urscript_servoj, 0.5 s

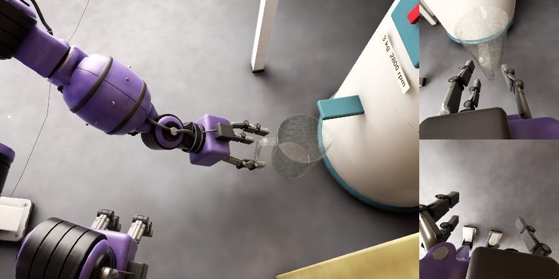R joints 68 35 -60 116 31 -98 81, 413 19 277, 0 0 -100, 0 -100 0, 128. L joints 40 28 -14 62 -68 -22 110, 613 343 90, 79 21 -57, 26 -97 0, 60. Torso joints 42. Camera 557 9 906, -6 39 -92, 99 16 0
servoj([1.1851, 0.6088, -1.0410, 2.0322, 0.5473, -1.7175, 1.4165]) # right
rq_move(0) # right
servoj([0.7010, 0.4926, -0.2528, 1.0820, -1.1797, -0.3877, 1.9260]) # left
rq_move(135) # left
set_torso([0.042])

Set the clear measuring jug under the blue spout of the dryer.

servoj([1.1857, 0.6092, -1.0403, 2.0353, 0.5480, -1.7204, 1.4177]) # right
servoj([0.5117, 0.5418, -0.2917, 1.4437, -0.9385, -0.5441, 1.6849]) # left
rq_move(12) # left
set_torso([0.041])
